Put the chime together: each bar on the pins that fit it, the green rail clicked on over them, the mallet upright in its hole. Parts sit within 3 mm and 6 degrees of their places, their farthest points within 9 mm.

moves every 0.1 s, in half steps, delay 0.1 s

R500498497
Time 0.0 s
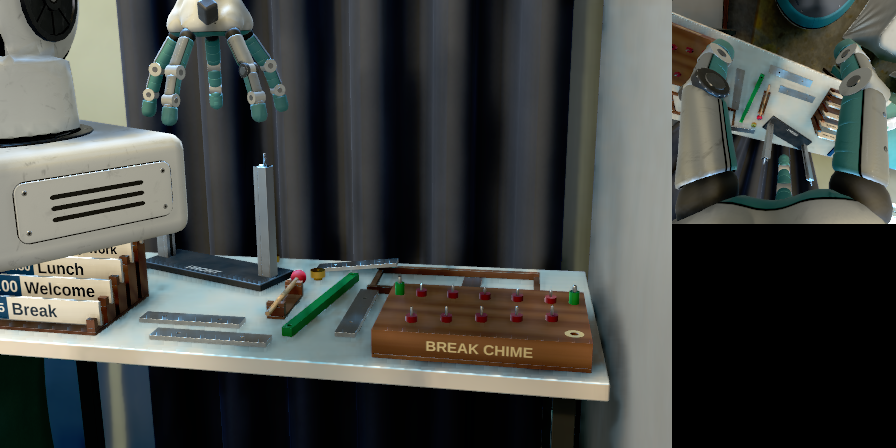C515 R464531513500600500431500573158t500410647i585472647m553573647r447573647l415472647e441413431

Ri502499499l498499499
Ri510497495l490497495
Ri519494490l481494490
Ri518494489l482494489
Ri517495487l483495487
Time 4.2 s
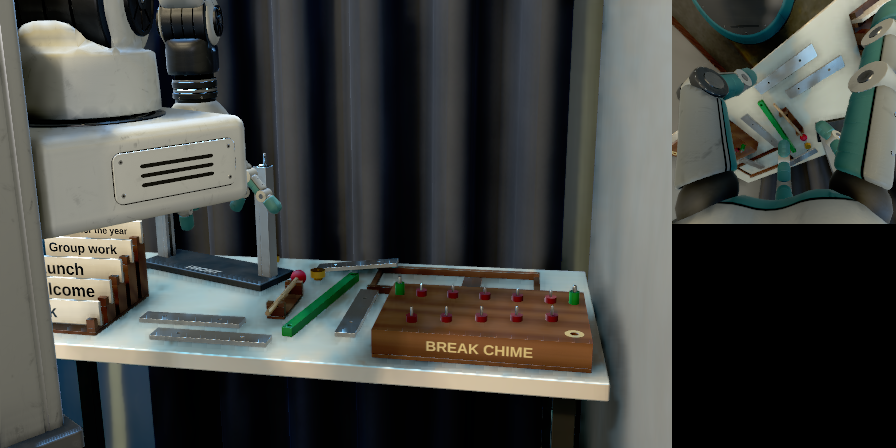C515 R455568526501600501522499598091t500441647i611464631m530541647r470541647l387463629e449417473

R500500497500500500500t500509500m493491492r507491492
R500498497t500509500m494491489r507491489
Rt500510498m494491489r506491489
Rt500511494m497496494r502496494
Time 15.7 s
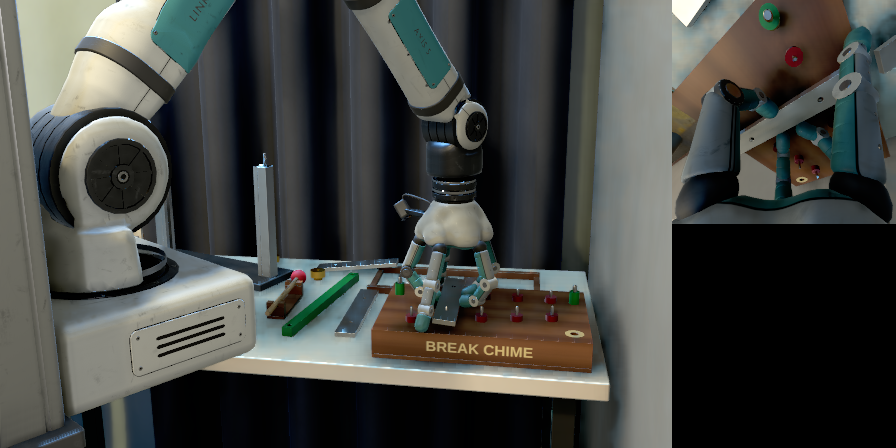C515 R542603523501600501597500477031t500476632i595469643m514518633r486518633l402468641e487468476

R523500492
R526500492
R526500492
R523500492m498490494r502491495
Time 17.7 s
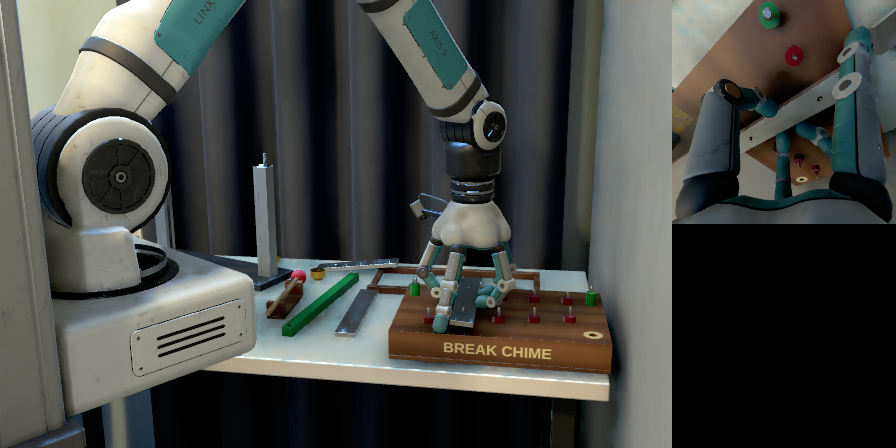C515 R548603522500600501597500477030t500475633i595469643m514517633r486517633l402468641e490470475

Rm501501500r499501500
R500498497t500498500
Ri499500501m501501500r499501500l501500501
R500498497t500498500i503499498m502503500r498503500l498499499
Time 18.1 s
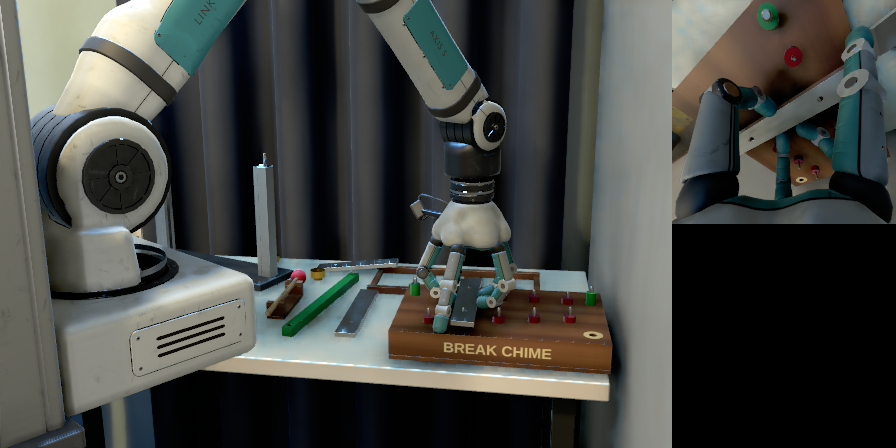C515 R548603522500600501597500477033t500473633i596469643m514518633r485518633l402468641e490470475

Rt500499500i508497494m502503500l493498495
Rt500501500i512496491
Ri510497492m500502500r500501500l495498496
Rl496498496
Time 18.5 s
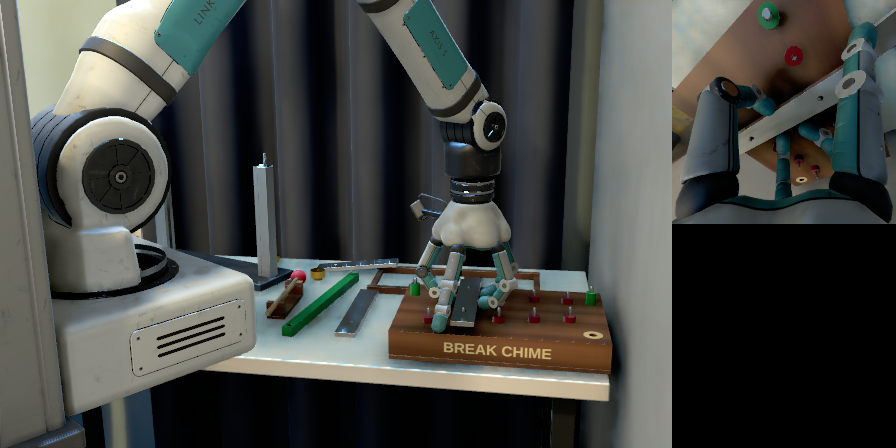C515 R548603522500600501597500477038t500473633i602467638m516521633r484521633l396467637e490470475

Ri510497492l496498497
Rl495499496
Rl496499497
Ri504499496l495499495
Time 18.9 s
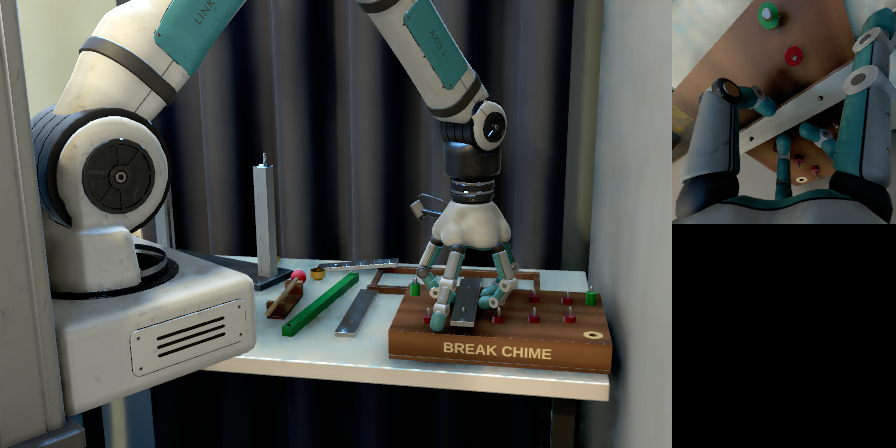C515 R548603522500600501597500477038t500473633i609465633m516522633r484521633l392465634e490470475

R498494499i503499497
R498482499l497499497
R490472503l498499498
R475470514i504499496
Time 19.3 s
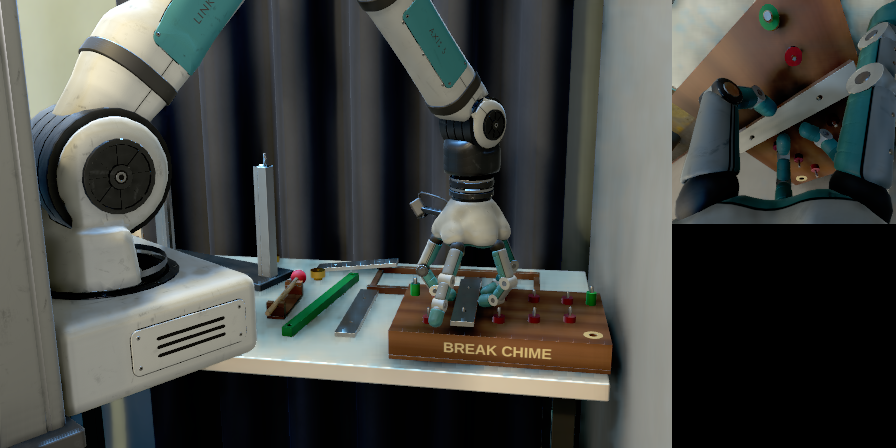C515 R548600522501600501597500477038t500473633i610465632m516522633r484521633l388464630e488468475

R455474526500502500500
R437478540
R424484548500502500500
R418488553500504500500
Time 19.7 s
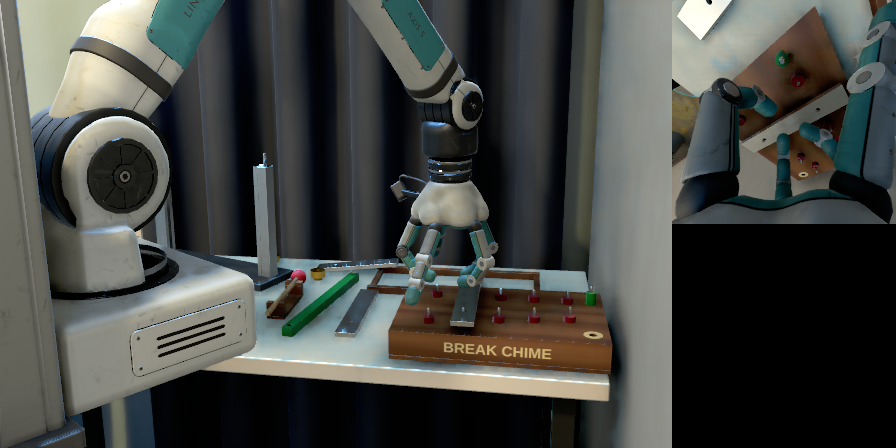C515 R539596528501600501597499477038t500473633i610465632m516522633r484521633l388464630e483465475

R416492555i502499498l499500500
R416496555500504500500
R419506552i503498497
R429522544500502500500i503499497
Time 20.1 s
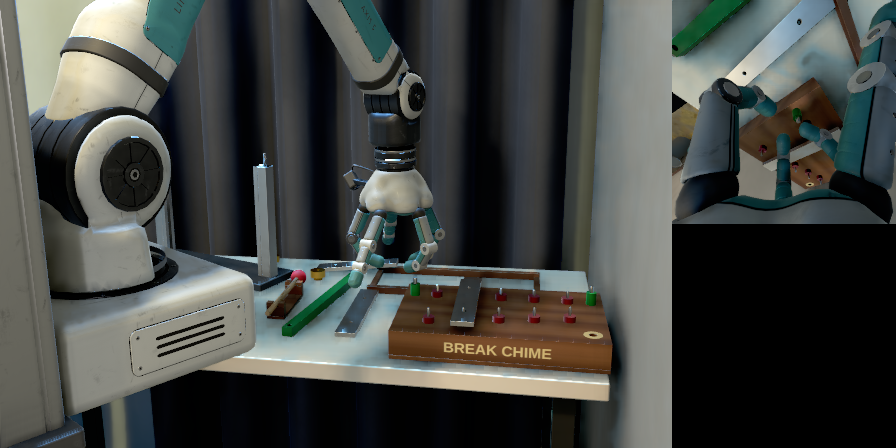C515 R521594540501600500597499474038t500473633i610464632m516522633r484521633l387464629e475464479

R448538533500502500500i502499498
R474548515
R493546502
R500538497
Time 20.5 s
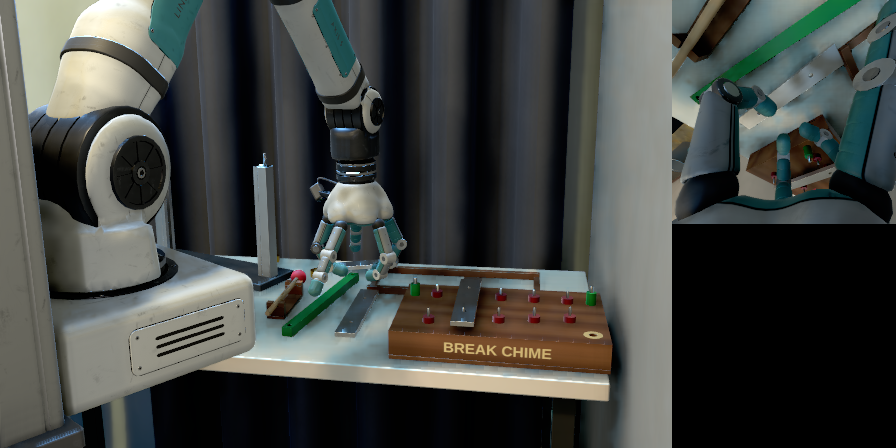C515 R510603548502600499596498473038t500473633i613463629m516522633r484521633l387464629e473468487

R500524497
R500510497
R500502497500502500500
R500498497
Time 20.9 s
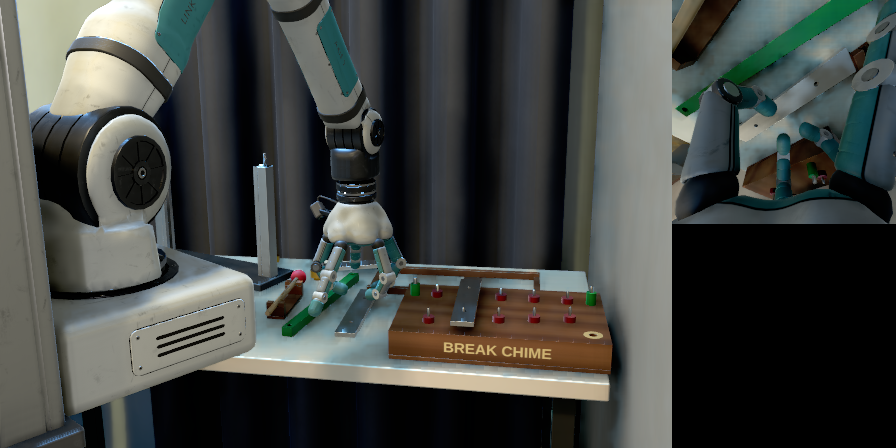C515 R510608548502600500596498472038t500473633i613463629m516522633r484521633l387464629e474470489

R500498497500500500500
hold
hold
hold
R501510498
